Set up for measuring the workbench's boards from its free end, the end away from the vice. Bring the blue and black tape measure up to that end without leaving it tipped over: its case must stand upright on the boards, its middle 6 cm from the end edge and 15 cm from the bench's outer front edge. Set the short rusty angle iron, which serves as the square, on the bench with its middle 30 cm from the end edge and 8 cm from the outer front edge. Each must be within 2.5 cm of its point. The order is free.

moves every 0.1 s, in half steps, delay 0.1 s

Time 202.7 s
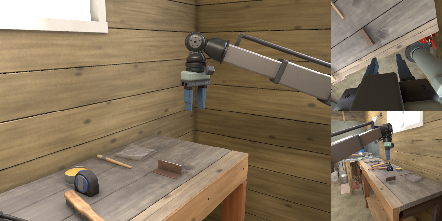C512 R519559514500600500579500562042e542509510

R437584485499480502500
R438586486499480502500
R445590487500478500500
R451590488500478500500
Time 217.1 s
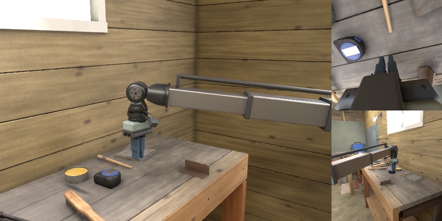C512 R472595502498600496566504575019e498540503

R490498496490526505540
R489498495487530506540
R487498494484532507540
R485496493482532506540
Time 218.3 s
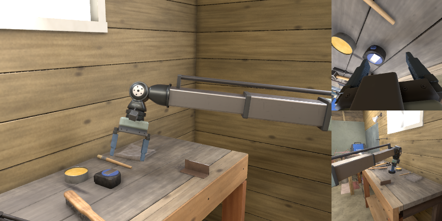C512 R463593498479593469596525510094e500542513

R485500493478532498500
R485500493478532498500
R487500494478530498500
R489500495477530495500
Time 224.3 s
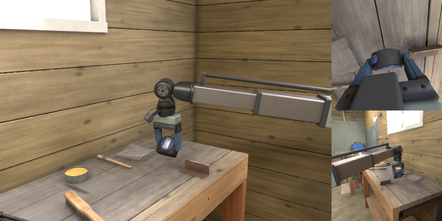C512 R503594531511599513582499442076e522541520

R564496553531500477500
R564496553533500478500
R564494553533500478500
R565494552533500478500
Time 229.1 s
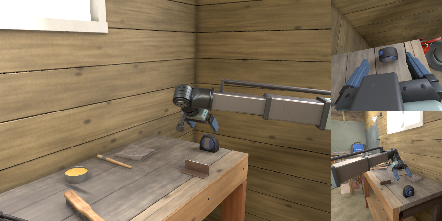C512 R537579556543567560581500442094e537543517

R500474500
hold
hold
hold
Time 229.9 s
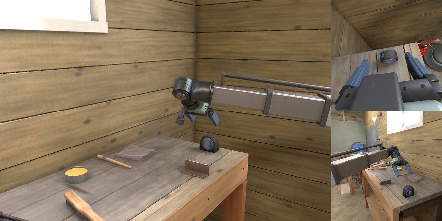C512 R537576556543567560581500441094e537540517

hold
hold
hold
hold
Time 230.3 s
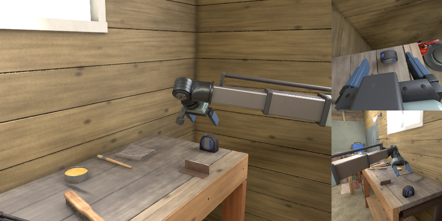C512 R537576556543567560581500441094e537540517

hold
hold
hold
hold
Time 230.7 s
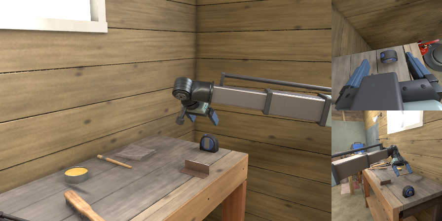C512 R537576556543567560581500441094e537540517

hold
hold
hold
hold
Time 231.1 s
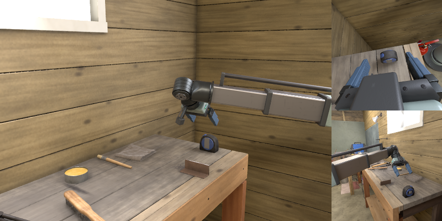C512 R537576556543567560581500441094e537540517

done
